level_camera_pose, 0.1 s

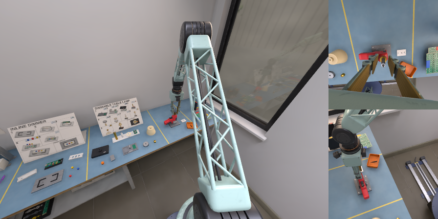R 115 705 914, 0 100 0, 97 0 23, 40. Camera 866, 0 59 81, 100 0 0
R529676478500600500597500523040

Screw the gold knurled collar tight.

R529675478500600501597500524040
